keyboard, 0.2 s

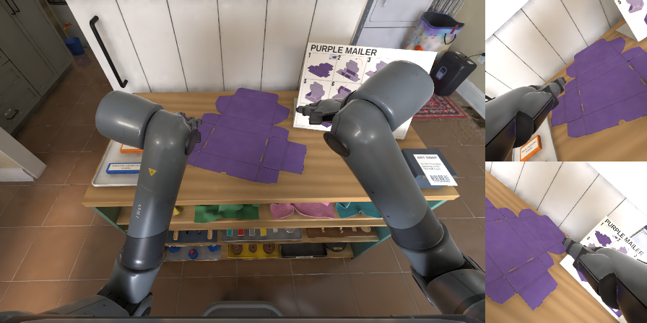R 179 375 351, 0 100 0, 0 0 100, 26, tips 62 101 75, 33 139 101, 6 149 106, -22 143 99. L -148 416 351, 0 100 0, 0 0 -100, 26, tips 56 -104 74, 33 -139 101, 6 -153 101, -22 -144 97. Base. Head 0 53. Camera 1465, 0 80 61, 100 0 0

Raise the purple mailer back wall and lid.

R> d1 f4 w4 q1 index 1 2 -2 middle 0 1 -1 L> d1 f3 w5 z2 thumb 2 1 0 index 0 0 1
